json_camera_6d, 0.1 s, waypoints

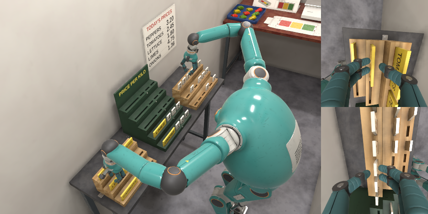R 177 -232 1709, -6 67 74, 85 43 -32, 18, tips 0 -18 145, 12 17 147, -12 17 147. L -212 319 1231, -6 66 75, -84 -44 32, 19, tips 0 19 145, 12 -17 147, -12 -17 146. Base. Camera 1191, -7 -73 -68
{"right": {"position": [0.177, -0.232, 1.709], "rotation": [0.530, -0.610, 0.589, 0.846, 0.426, -0.319], "gripper": 0.018, "thumb": [0.000, -0.018, 0.145], "index": [0.012, 0.017, 0.147], "middle": [-0.012, 0.017, 0.147]}, "left": {"position": [-0.212, 0.319, 1.231], "rotation": [-0.538, 0.608, -0.584, -0.841, -0.436, 0.320], "gripper": 0.019, "thumb": [0.000, 0.019, 0.145], "index": [0.012, -0.017, 0.147], "middle": [-0.012, -0.017, 0.146]}, "base": [0.000, 0.000, 0.000]}

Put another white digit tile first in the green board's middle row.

{"right": {"position": [0.178, -0.228, 1.713], "rotation": [0.530, -0.611, 0.588, 0.846, 0.423, -0.324], "gripper": 0.013, "thumb": [0.000, -0.014, 0.145], "index": [0.012, 0.013, 0.147], "middle": [-0.012, 0.013, 0.147]}, "left": {"position": [-0.212, 0.318, 1.231], "rotation": [-0.538, 0.607, -0.585, -0.841, -0.436, 0.320], "gripper": 0.019, "thumb": [0.000, 0.020, 0.146], "index": [0.012, -0.018, 0.147], "middle": [-0.012, -0.017, 0.147]}, "base": [-0.001, 0.000, 0.000]}
